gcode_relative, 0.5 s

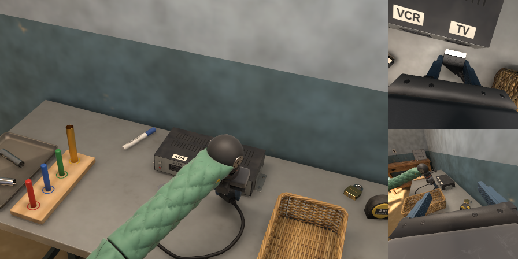R 771 -8 294, 39 92 -7, 91 -38 15, 110. L 783 531 44, 35 0 -94, 0 -100 0, 47. Camera -183 301 976, 76 26 -59, 35 -94 3

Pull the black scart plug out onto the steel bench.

T1 G91 G1 X-0.3 Y-0.2 Z0.1
T2 G91 G1 X-30.2 Y6.6 Z-17.3 A0.0 B0.0 C0.0 S36.9
